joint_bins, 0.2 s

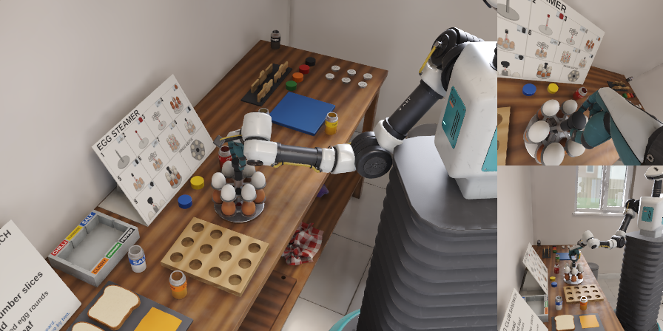R joints 25 -3 77 -37 -88 66, 527 -305 185, 0 1 -100, 37 -93 0, 19, tips 14 23 124, 15 69 125, 7 45 63, -10 43 56, -22 42 51. Torso joints 445. Base. Camera 540 918 1268, -3 -74 -67, -100 5 -1

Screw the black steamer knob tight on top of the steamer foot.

152 125 86 118 96 203 10 128 128 128 128 128 128 128 128 128 128 128 128 128 128 128 128 128 128 128
